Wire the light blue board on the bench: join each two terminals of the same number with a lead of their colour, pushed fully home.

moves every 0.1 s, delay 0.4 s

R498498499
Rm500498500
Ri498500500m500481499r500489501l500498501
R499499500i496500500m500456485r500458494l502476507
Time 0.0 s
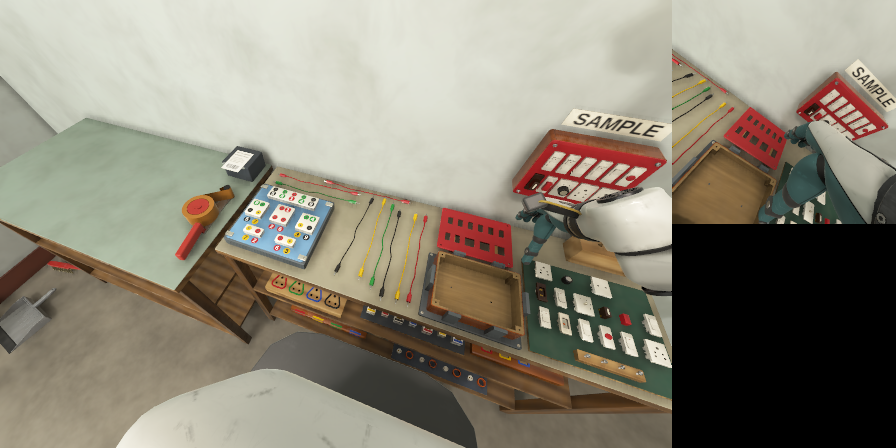C554 R602615327500600500533500594096t515488623i521606624m504606625r487607622l472604602e608508251 E520553

Ri495500500m502445462r502437467l506446496
Rm502460457r503451448l507440468
Ri498500500m502484470l505463455
Rm501496487l501490465
Rm500499494l500500486
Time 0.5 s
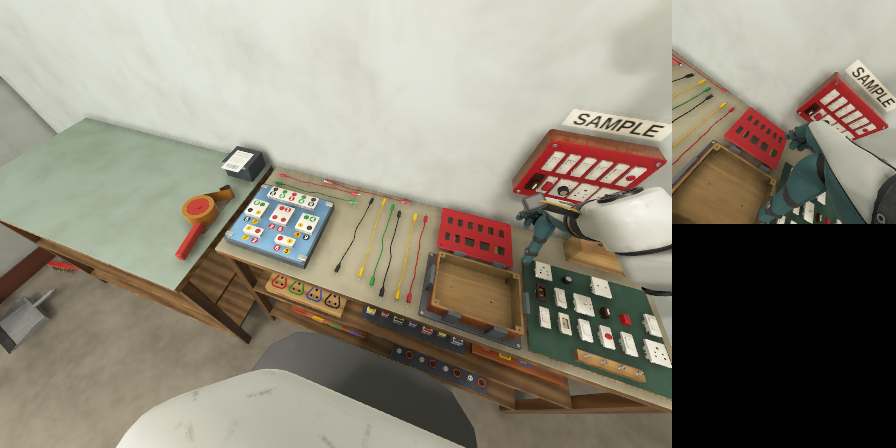C554 R602615327500600500533500594091t515488623i519605624m504583622r487589622l472597606e608508251 E520553

Rt500501500i500499500m500500496r500500495l500501494
R499496499t500512501i500489501m500500497
R499493499t500515501i500487501
R498493500t500514501i500485501
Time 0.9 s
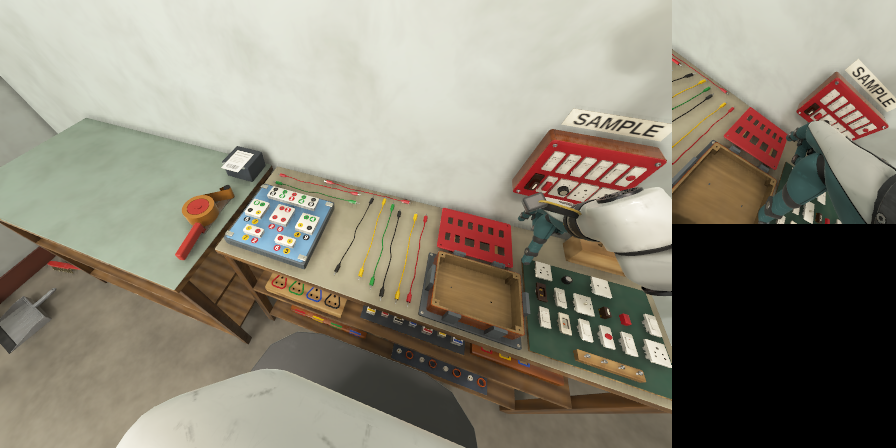C554 R602615327500600500533500594071t515488623i515605624m506544579r490540571l479538566e608508251 E520553

R498496500t500513500i500486500
Rt500514500i500487500
Rt500513500i500488500
Rt500511500i500488500
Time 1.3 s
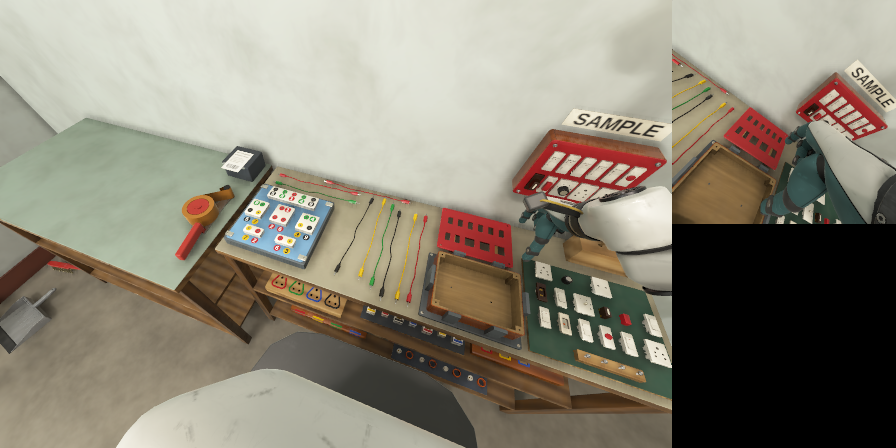C554 R602614327500600500533500594056t515498624i515595625m506543575r490540566l479539560e608507250 E520553

Rt500509500i500488500
Rt500509500i500488500
R498497499t500509500i500495500
R497497499t500509500i500495500
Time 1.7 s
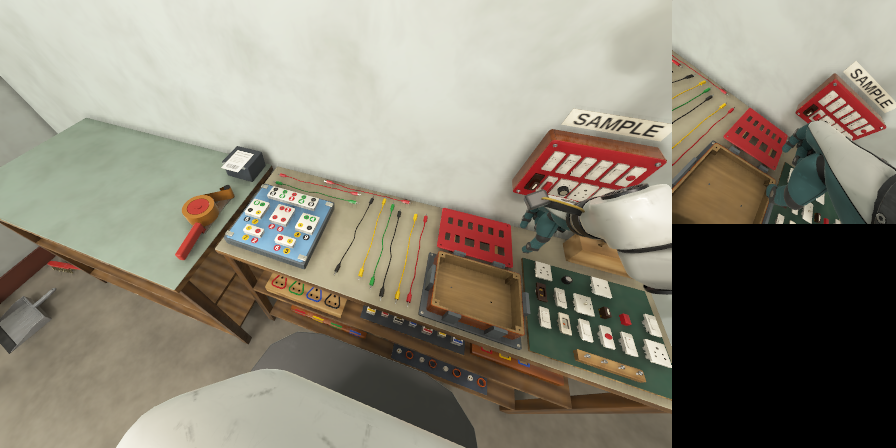C554 R602613327500600500533500594031t515515624i515578625m506543574r490540566l479539560e608507250 E520553

Rt500505498i500493498r500500499
Rt502520493i504476492m500500497r500500498l500500498
Rt501506498i501494498m500500499r500500499l501500500
Rt502520493i503484493m500500498r500501498l500500498
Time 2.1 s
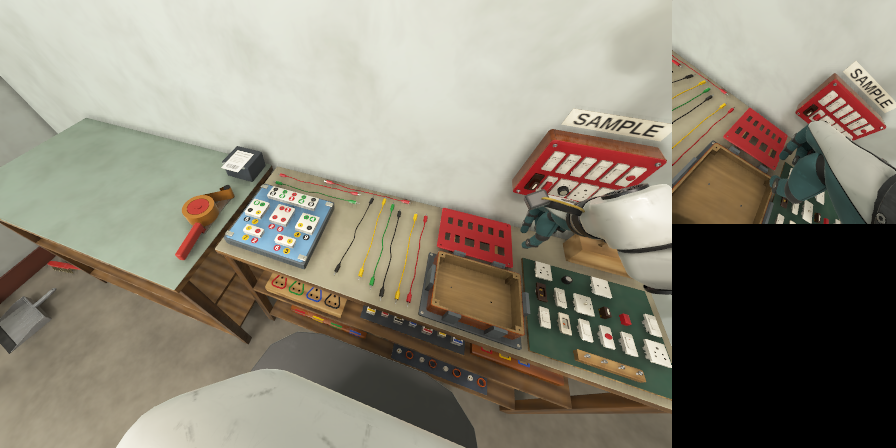C554 R602613327500600500533500594013t515526625i516565626m506543574r490540566l479539560e608507250 E520553

Rt499491503i497510504m500500502r500500501l500500501
Rt499495502i496504502m500500498r500501498l500500498 B500506505
Rt499492503i495510503m500500502r500500502l500500501 B501516513
Ri498505501 B501527523
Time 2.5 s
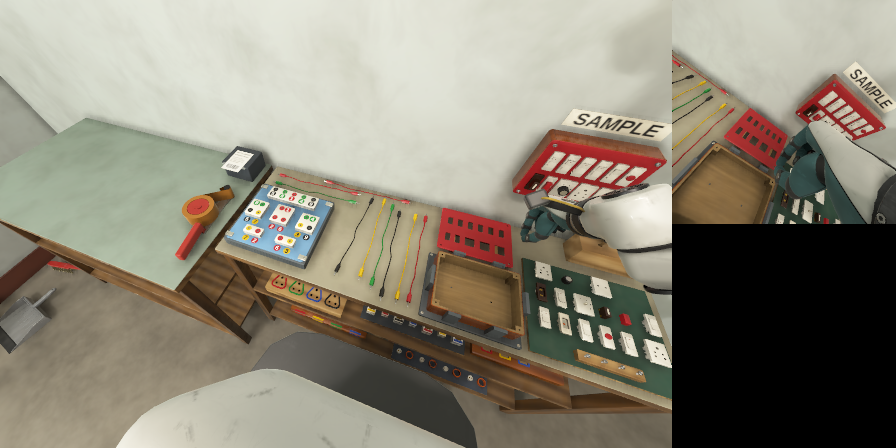C554 R602613327500600500533500594000t516539621i518551622m506543573r490540565l479539559e608506250 E520553

B501538531
B500548539
B500556545
B500562551
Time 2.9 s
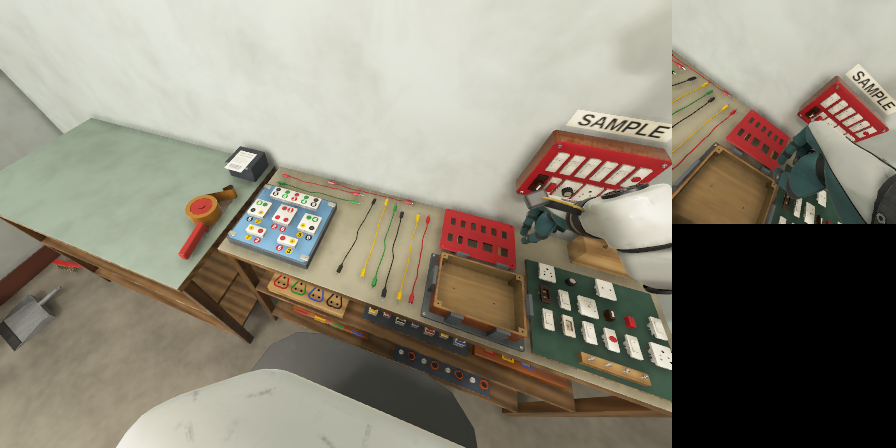C553 R601613328499600500533500594001t515535623i516557625m506543572r490541564l479539558e605506251 E520553

R500498498 B500565554
B499567556
B499568557
B499567555
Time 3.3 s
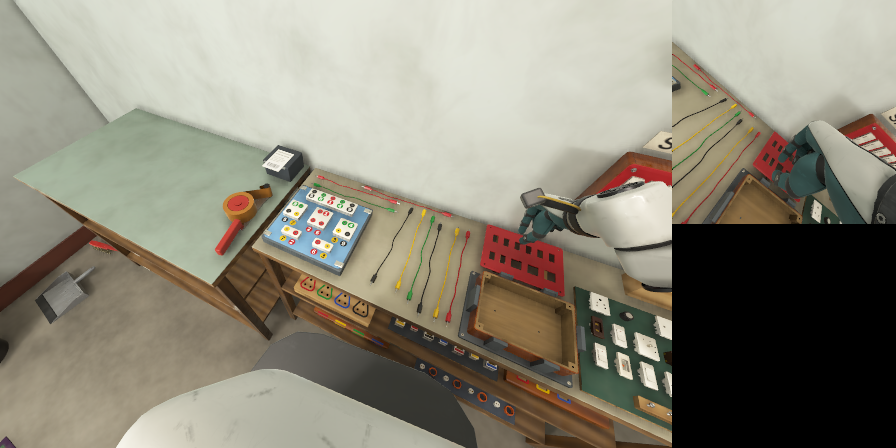C554 R600613327500600500533500594004t515532624i516561626m506543575r490540566l478539559e606506251 E520553

B500562552
B500556547
B500548540
B500540533
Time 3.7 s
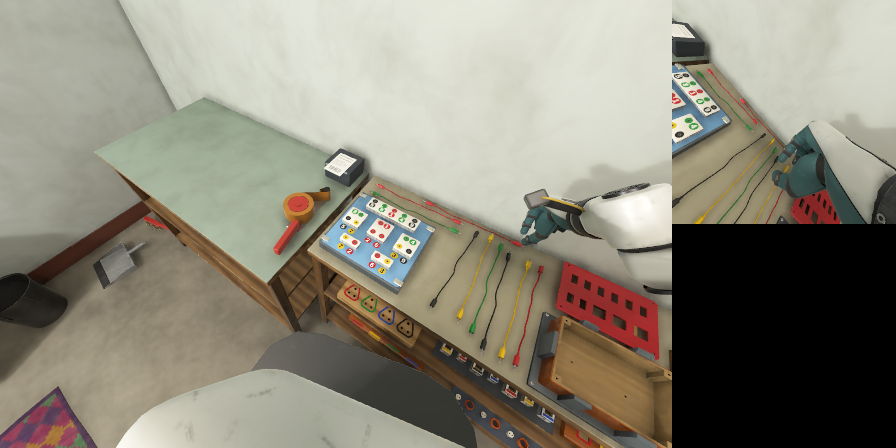C554 R602613327500600500533500594004t515532624i516561626m506543575r490540566l478539559e607506249 E520553

B501530525
B501519516
hold
hold
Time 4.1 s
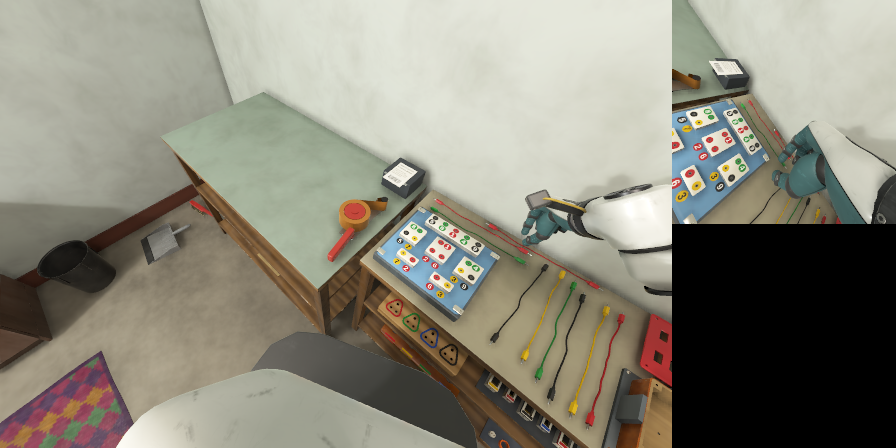C554 R603613326500600500533500594004t515532624i516561626m506543575r490540566l478539559e610507248 E520553

hold
hold
hold
hold
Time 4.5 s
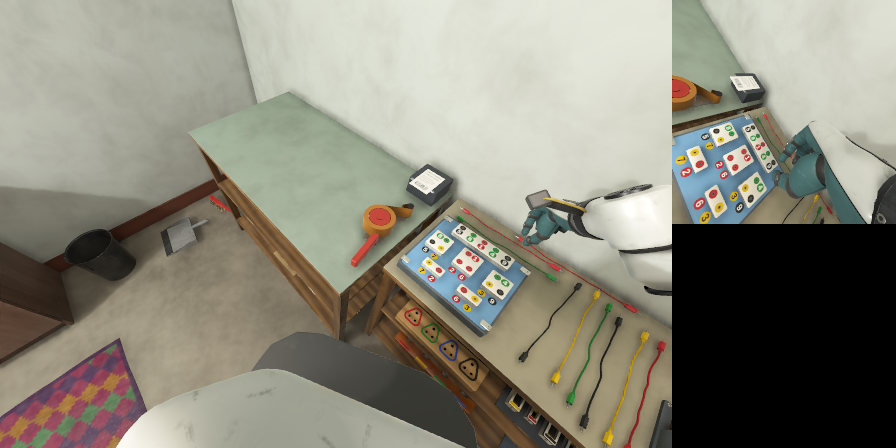C554 R603613326500600500533500594004t515532624i516561626m506543575r490540566l478539559e610507248 E520553

hold
hold
hold
hold
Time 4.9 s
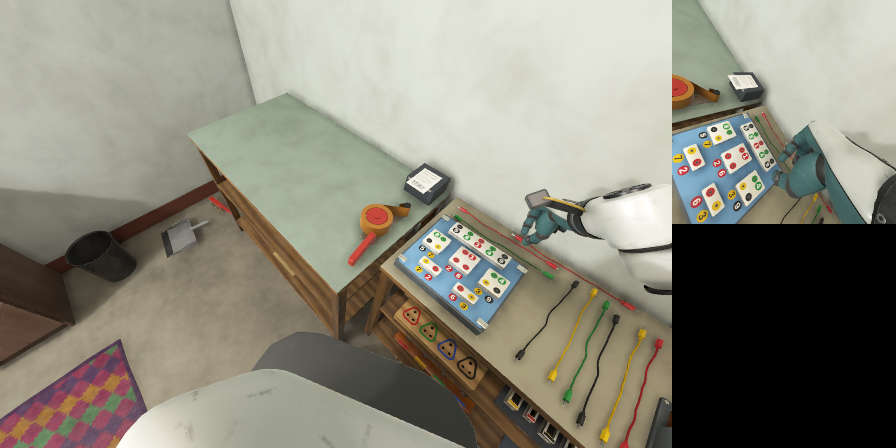C553 R602613327500600500533500594004t515532624i516561626m506543575r490540566l478539559e607506250 E520553

hold
hold
R497497500
Re501504494
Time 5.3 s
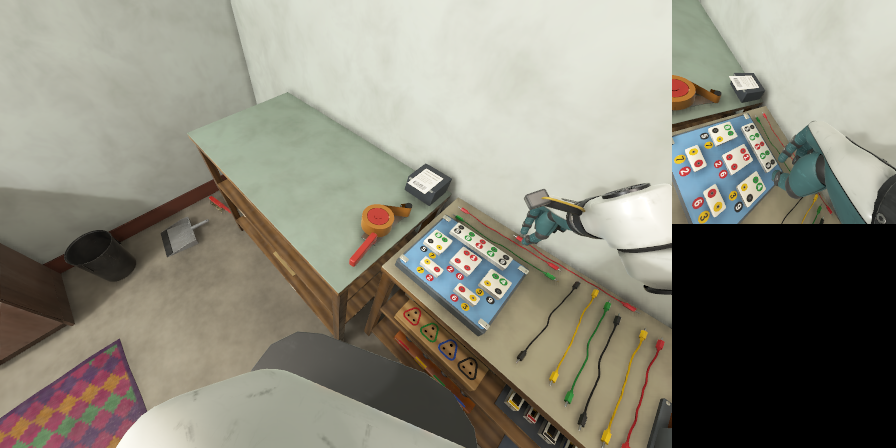C554 R602613327500600500533500594004t515532624i516561626m506543575r490540566l478539559e608506249 E520553

Re501506492
Re500509490
R499496500e499507489
Re498509489
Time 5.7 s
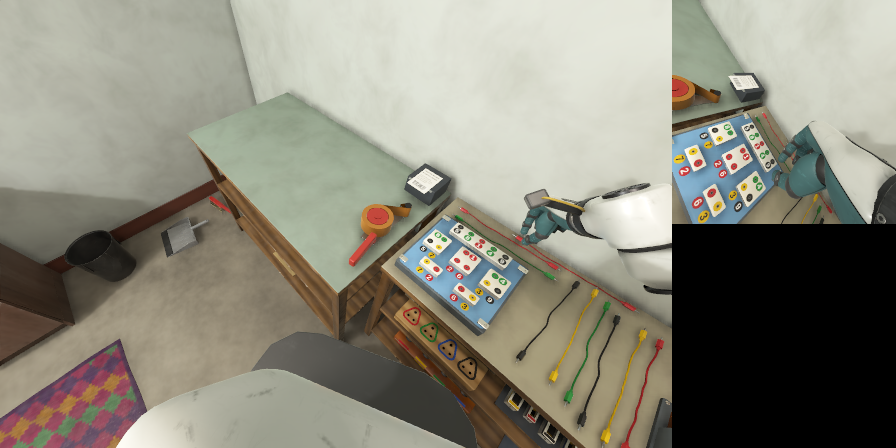C554 R602613327500600500533500594004t515532624i516561626m506543575r490540566l478539559e608506250 E520553

Re498509488
Re497509488
Re496510488
Re495510488
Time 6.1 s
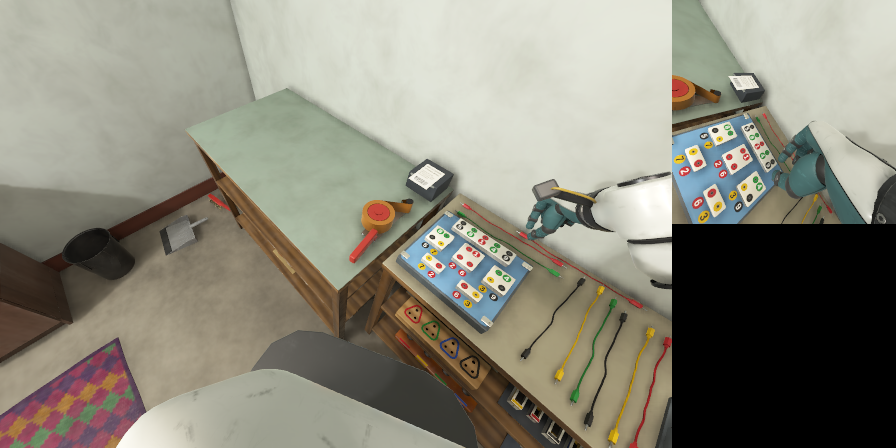C554 R602607327500600500533500594004t515532624i516561626m506543575r490540566l478539559e607503246 E520553

Re494510489
Re494510489
Re493509491
Re493508492
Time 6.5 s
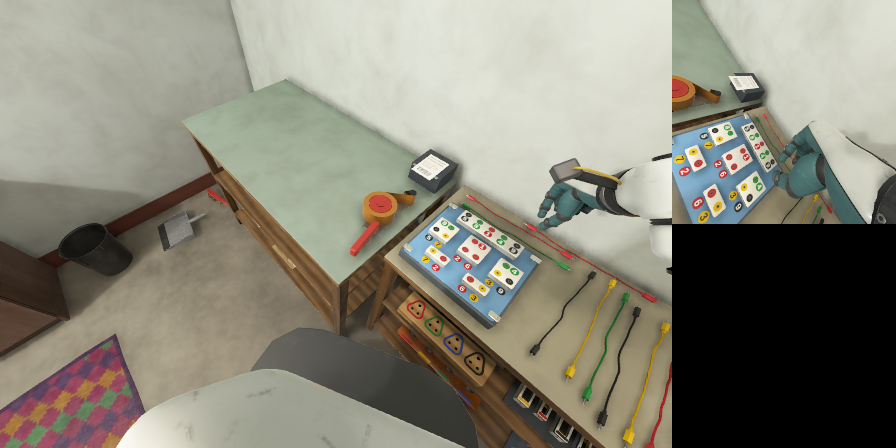C554 R601598325500600500533500594004t515532624i516561626m506543575r490540566l478539559e605498241 E520553

Re494508493
R499499499e495508494
Re496506495
R499499500e497505497
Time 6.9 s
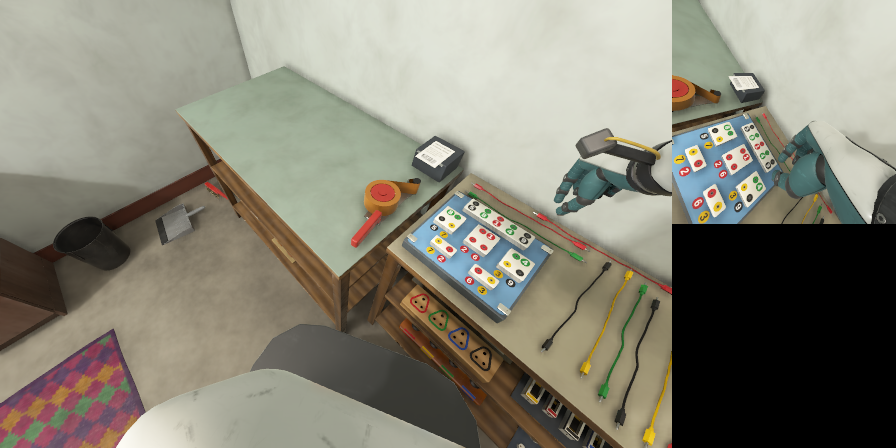C555 R600589323500600500533500594004t515532624i516561626m506543575r490540566l478539559e601492235 E520553

R498499500e499504498
hold
hold
hold
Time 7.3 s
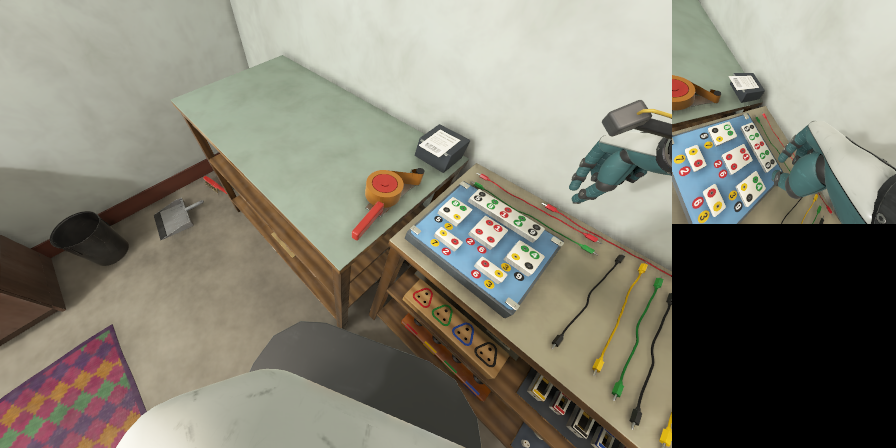C556 R600582321500600500533500594004t515532624i516561626m506543575r490540566l478539559e597488230 E520553

hold
E499500
E485498
E459495
E424491
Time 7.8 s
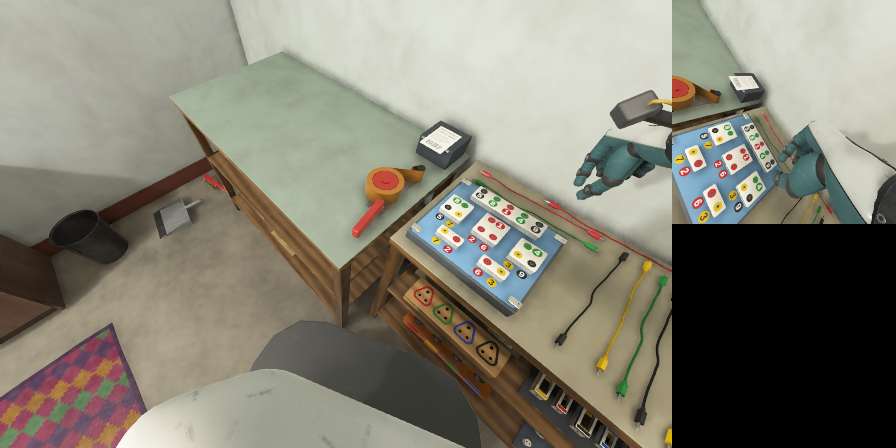C557 R600580321500600500533500594004t515532624i516561626m506543575r490540566l478539559e596487230 E520553

E392487
E370484
E360483
E365484
E383486
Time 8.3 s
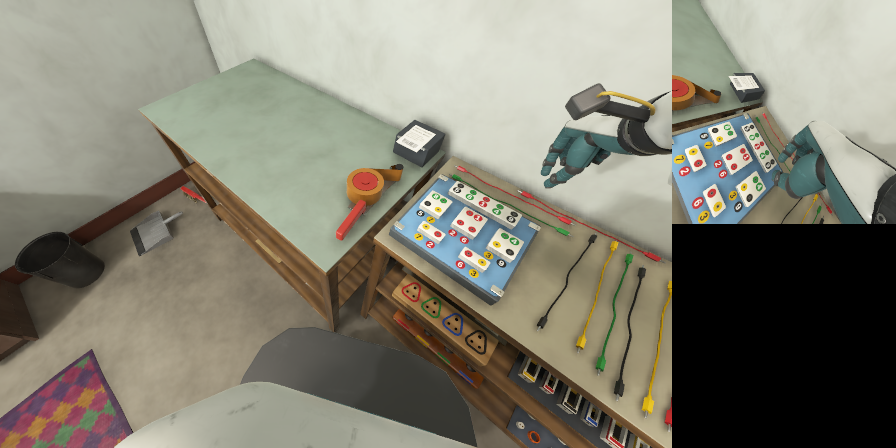C556 R586581333500600500520500598004t515532624i516561626m506543575r490540566l478539559e595487243 E512552

E413490
hold
hold
hold
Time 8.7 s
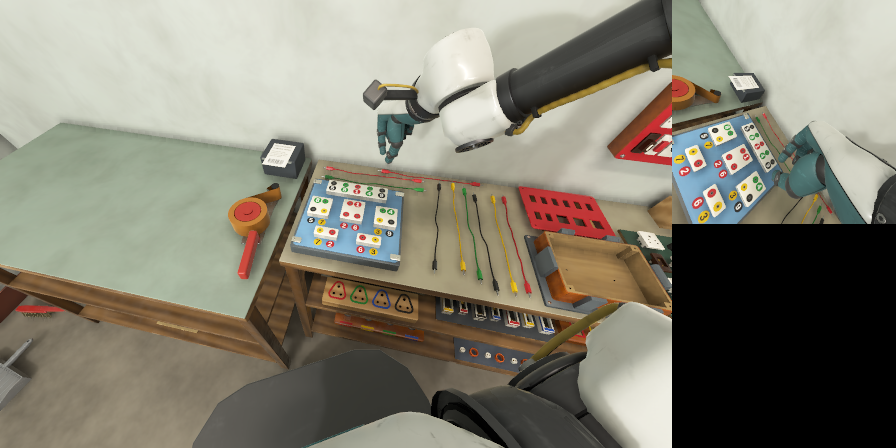C552 R518582362500600500464500593004t515532624i516561626m506543575r490540566l478539559e574488290 E479548

hold
hold
hold
hold
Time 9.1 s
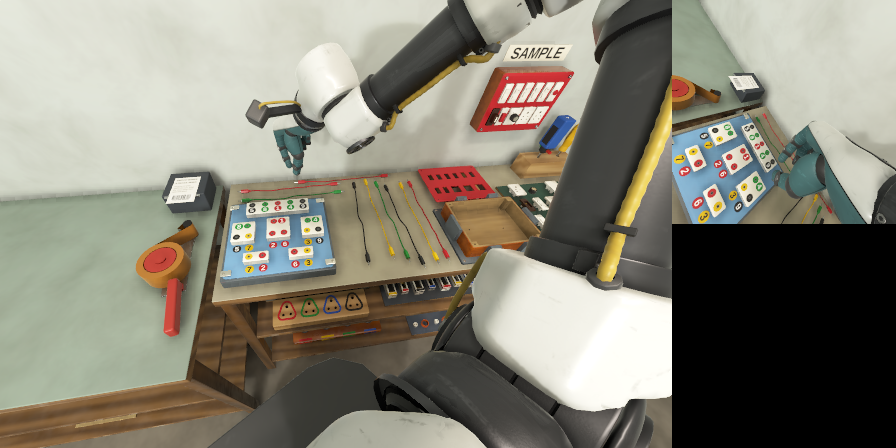C549 R479583361500600500439500579004t515532624i516561626m506543575r490540566l478539559e553489309 E463546

B499499502
B497493510
B493483522
B490476531
B490474532
B492479525
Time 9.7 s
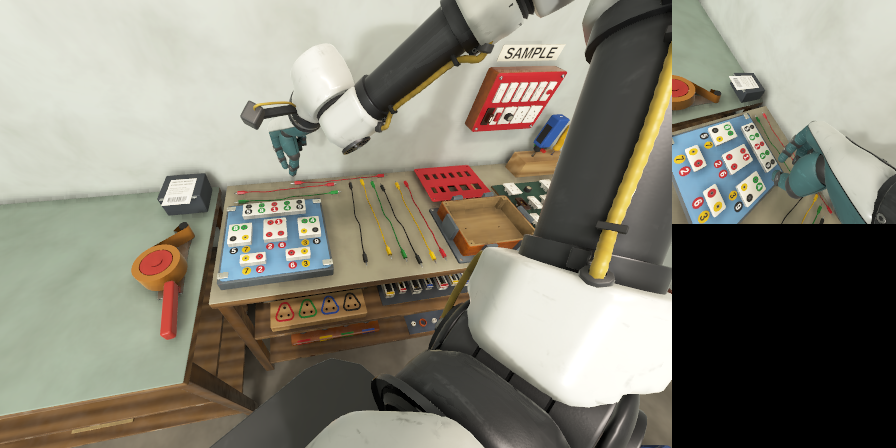C549 R477583361500600500438500579004t515532624i516561626m506543575r490540566l478539559e553489309 E462546

B496490513
hold
hold
hold
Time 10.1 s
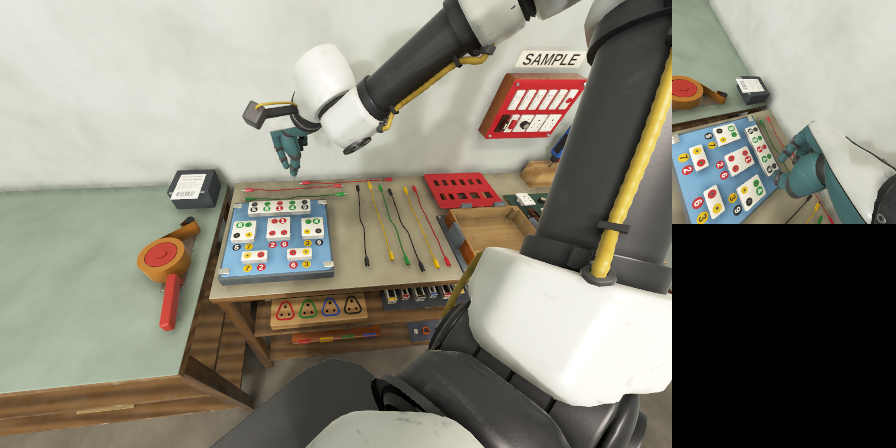C549 R478583361500600500438500579004t515532624i516561626m506543575r490540566l478539559e553490310 E462546

hold
hold
hold
hold
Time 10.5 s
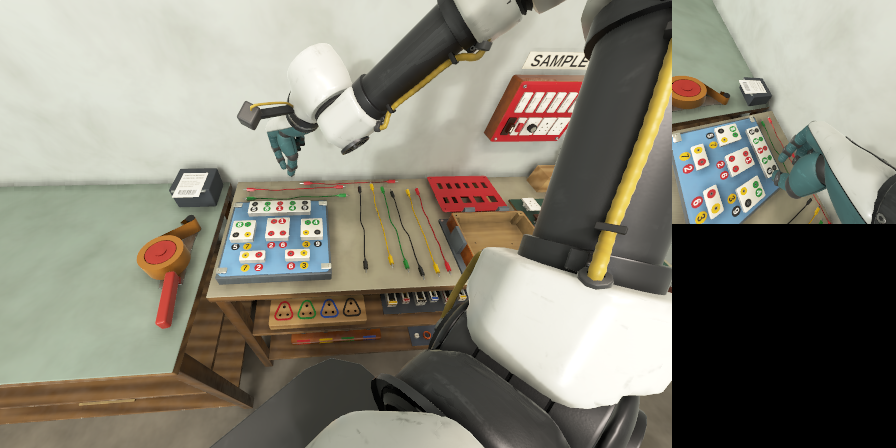C549 R477583360500600500438500579004t515532624i516561626m506543575r490540566l478539559e551488308 E462546

hold
hold
hold
R500501499
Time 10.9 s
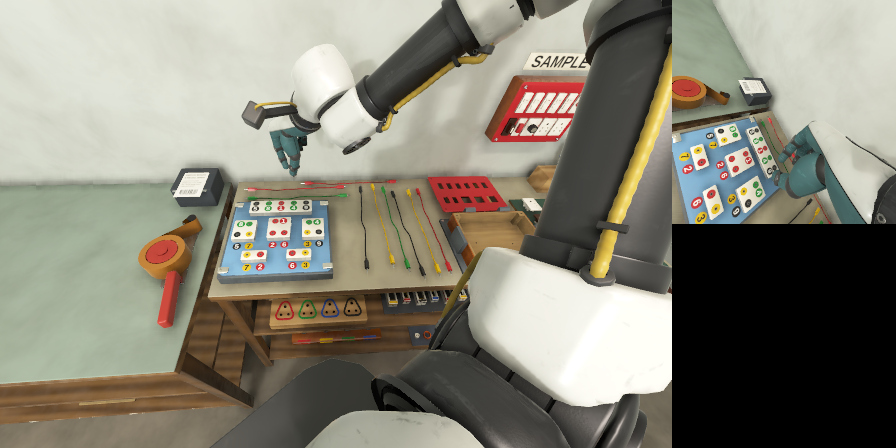C549 R478583361500600500438500579004t515532624i516561626m506543575r490540566l478539559e552489309 E462546

R500508499e503511503
R500515499e503519503
R499518499e504522502
R499510499e505516501
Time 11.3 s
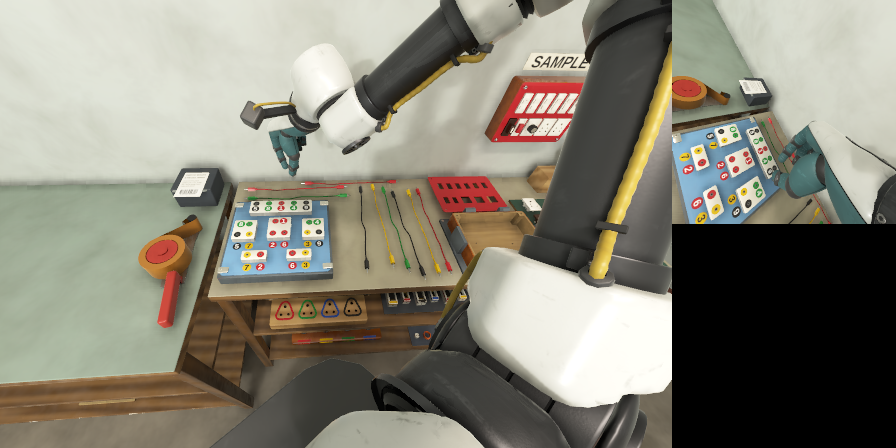C549 R477583361500600500438500579004t515532624i516561626m506543575r490540566l478539559e552489309 E462546

Re505508500
hold
hold
hold
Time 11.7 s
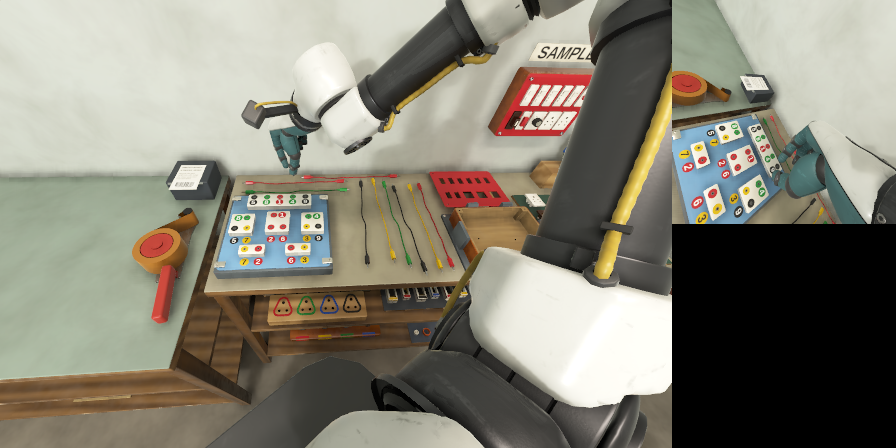C550 R479583360500600500438500579004t515532624i516561626m506543575r490540566l478539559e554489309 E462546

hold
hold
R500497500
R501495502502499500500
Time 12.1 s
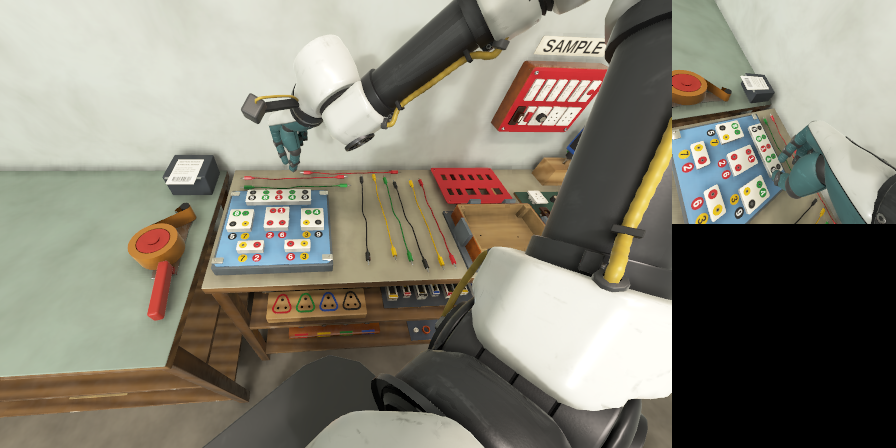C550 R479582359500600500438500579004t515532624i516561626m506543575r490540566l478539559e555489308 E462546

R503492506503499500500
R505490511504499500500
R507486515506499500500
R510484518507498500500
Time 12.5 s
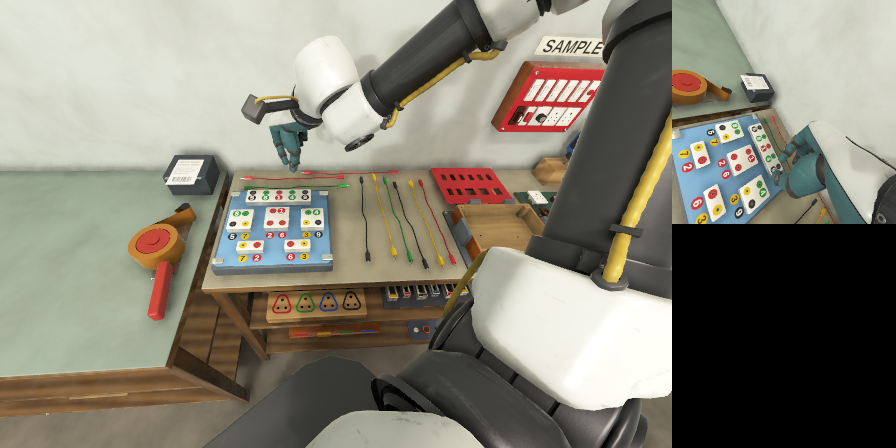C550 R479582359500600500438500579004t515532624i516561626m506543575r490540566l478539559e555489308 E462546

R513481522508498500500
R516479525509498499500
R519478527510498498500
R523477529510498498500
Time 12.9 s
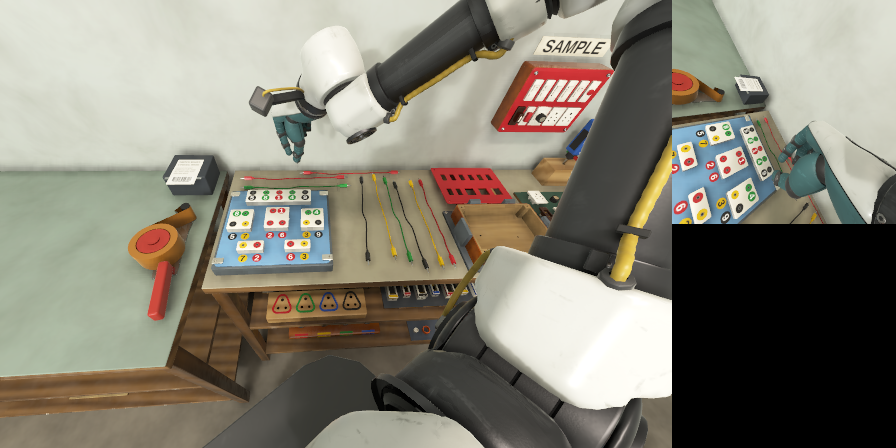C550 R481578364500600506437495578004t515532624i516561626m506543575r490540566l478539559e559491308 E462546

R527477530510498498500
R531478531511498497500
R535479531510499495500
R539482531510499494500
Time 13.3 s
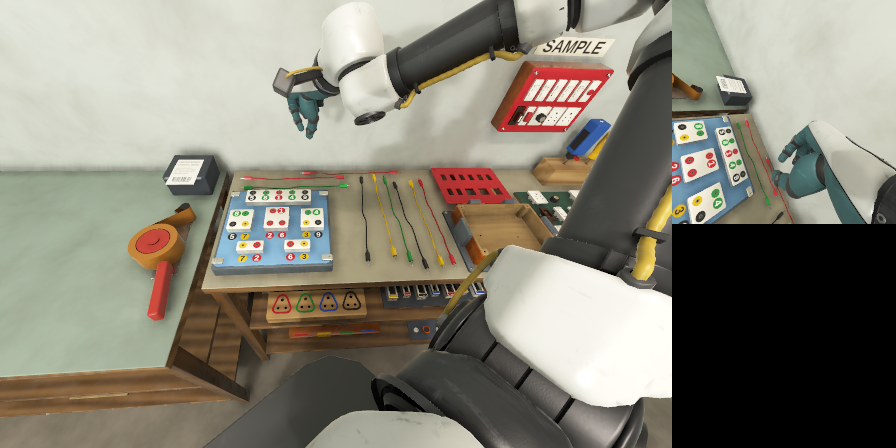C550 R488570375500598518434487574004t515532624i516561626m506543575r490540566l478539559e568496308 E462546

R541486529509499494500
R544490528508499494500
R545495526506498493500
R545501525505498492500
